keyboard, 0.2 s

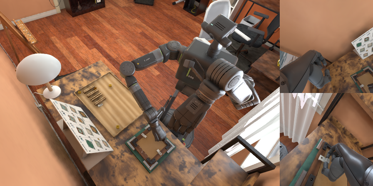R 220 1087 429, 0 100 -1, 66 -1 -75, 5, tips 18 33 106, 18 60 108, 7 45 62, -10 43 56, -22 42 51. L 174 524 259, 0 100 0, 75 0 66, 6, tips 17 -32 106, 18 -62 108, 6 -43 74, -10 -41 66, -22 -39 59. Base. Camera 1145, 7 81 59, 100 -8 0

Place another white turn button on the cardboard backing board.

R> f1 q1 x5 L> x1
